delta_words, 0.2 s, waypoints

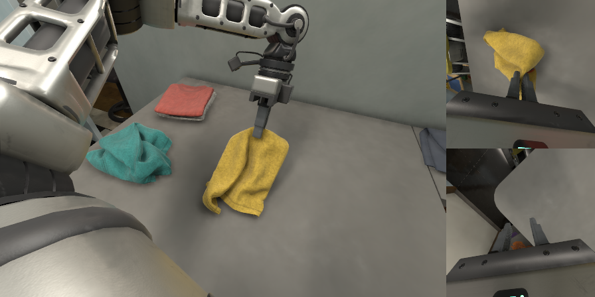R 325 229 -8, 0 100 1, -65 -1 76, 38. L 83 282 330, -16 93 -33, 45 37 82, 6. Base. Head 36 46. Camera 1181, 0 72 70, 100 0 0

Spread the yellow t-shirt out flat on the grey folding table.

R right 0 L right 11 down 18 away 14 tipaway 2 tipright 1 open 1 B500500500
